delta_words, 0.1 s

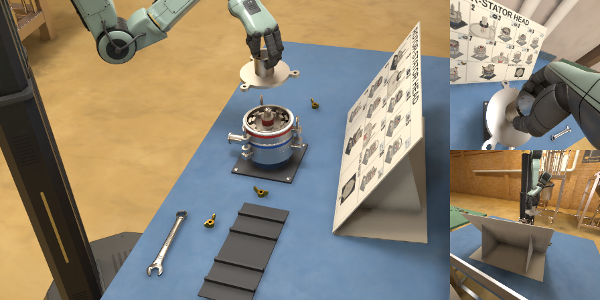R 23 824 1422, 0 100 1, 54 1 -84, 41, tips 19 26 149, 31 85 150, 8 87 150, -13 51 67. Base. Camera 1110, -6 62 78, 100 9 0

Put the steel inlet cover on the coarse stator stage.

R down 12 near 46 tipnear 1 cw 4 close 15t503537488i497482495m500480493r500500500 B500500500
